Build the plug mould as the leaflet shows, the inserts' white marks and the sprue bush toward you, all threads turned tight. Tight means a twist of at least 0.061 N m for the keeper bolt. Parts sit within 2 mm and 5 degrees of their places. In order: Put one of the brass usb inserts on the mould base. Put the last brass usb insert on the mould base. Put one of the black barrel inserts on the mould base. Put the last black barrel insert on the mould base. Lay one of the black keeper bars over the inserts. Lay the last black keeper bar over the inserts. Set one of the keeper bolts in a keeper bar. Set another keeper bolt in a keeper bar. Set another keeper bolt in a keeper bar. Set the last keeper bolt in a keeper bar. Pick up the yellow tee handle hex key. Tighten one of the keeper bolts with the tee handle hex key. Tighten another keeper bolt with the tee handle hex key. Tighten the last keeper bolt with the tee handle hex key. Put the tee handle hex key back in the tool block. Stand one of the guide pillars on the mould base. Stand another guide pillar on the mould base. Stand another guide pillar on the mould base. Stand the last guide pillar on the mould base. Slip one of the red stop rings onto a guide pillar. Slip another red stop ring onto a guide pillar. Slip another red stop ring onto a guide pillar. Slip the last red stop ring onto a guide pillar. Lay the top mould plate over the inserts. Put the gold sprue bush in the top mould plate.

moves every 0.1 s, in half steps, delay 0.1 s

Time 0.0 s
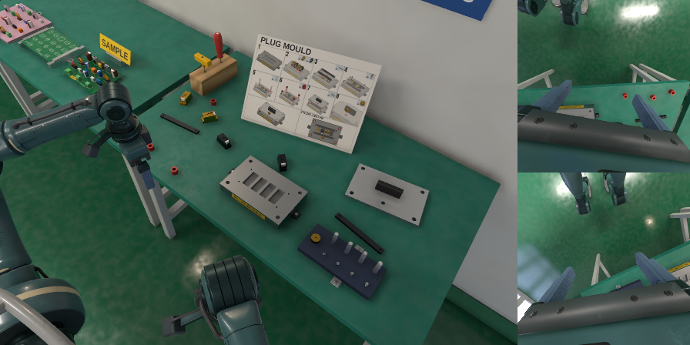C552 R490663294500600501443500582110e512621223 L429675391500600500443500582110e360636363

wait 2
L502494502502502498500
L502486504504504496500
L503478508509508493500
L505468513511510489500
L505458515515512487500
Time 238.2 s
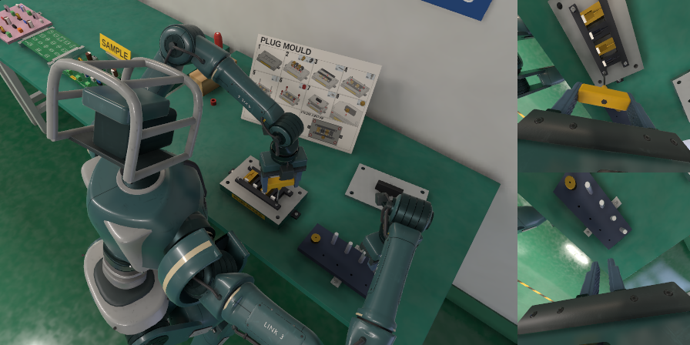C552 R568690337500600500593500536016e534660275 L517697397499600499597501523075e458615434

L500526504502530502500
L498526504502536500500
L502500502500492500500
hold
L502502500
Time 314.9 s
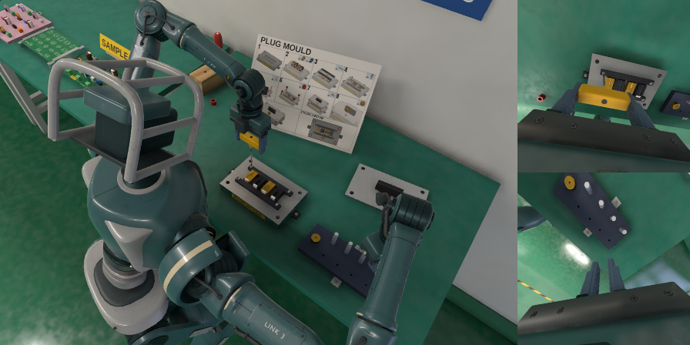C552 R568690337500600500593500536016e534660275 L496696433500600499589499455075e433620469

L504500500500396500500
L502500500500396500500
L502500502500402500500
L502500502500438500500
hold
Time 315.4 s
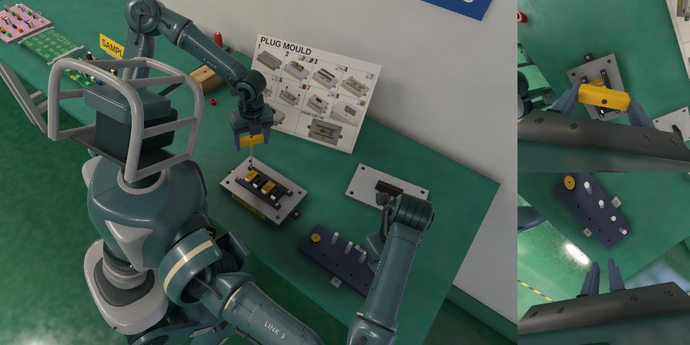C552 R568690337500600500593500536016e534660275 L497696433500600501589499546075e432612460

hold
hold
L500498498500500502500
L500500498
L498506500
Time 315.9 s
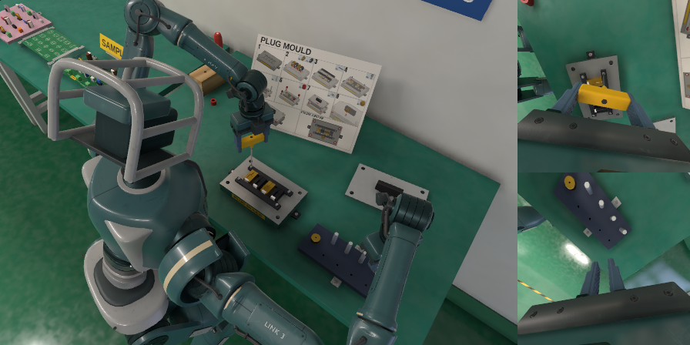C552 R568690337500600500593500536016e534660275 L497696433499600500587500549075e433612459

L498512500
L500510500
L500506500500500500500
hold
hold
L498504500500544500500
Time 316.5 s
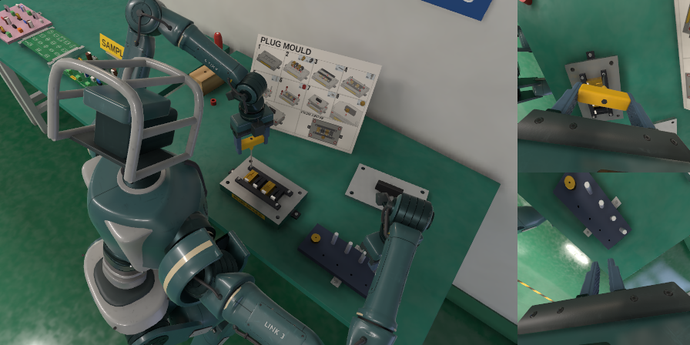C552 R568690337500600500593500536016e534660275 L497697433500600500587500549075e433613460

L498504500500590500500
L498506500498604500500e502532538
L498506500498606500500
L498506500500606498500
L498506500498606498500
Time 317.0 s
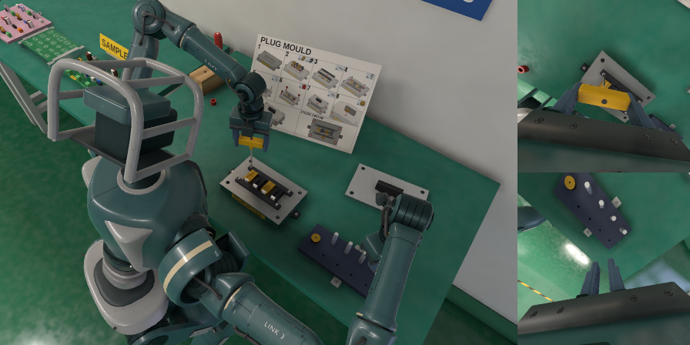C552 R568690337500600500593500536016e534660275 L496698433500600500591500459075e434621469

L498506502498608500500
L500504502498608500500e505534531
L500504502498606498500
L500504502498606498500
L502504502498606498500
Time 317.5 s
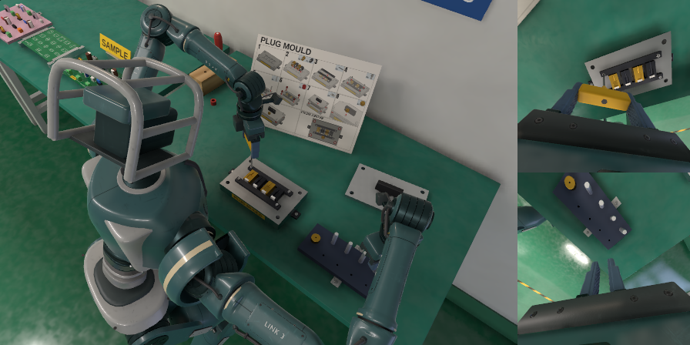C552 R568690337500600500593500536016e534660275 L495698433500600499514499401075e436630477

L502504502498606500500e506530517
L502504500500608498500
L502504500500606498500
L504502502498604498500
L504502502498606500500e507526513
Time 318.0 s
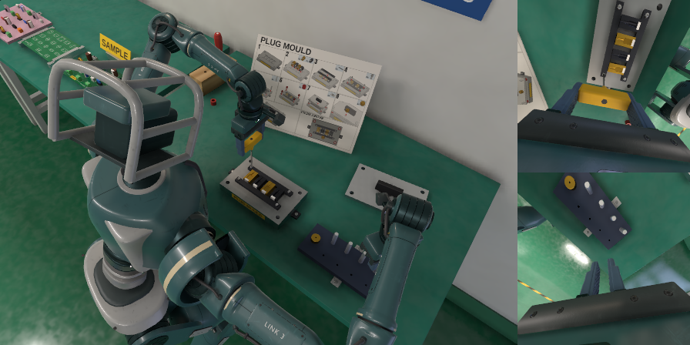C552 R568690337500600500593500536016e534660275 L495698434499600499424498435075e438638481

L504502500498606498500
L504502498498606498500
L506502499498606498500e511524507
L506502497500606498500
L504502496500606498500
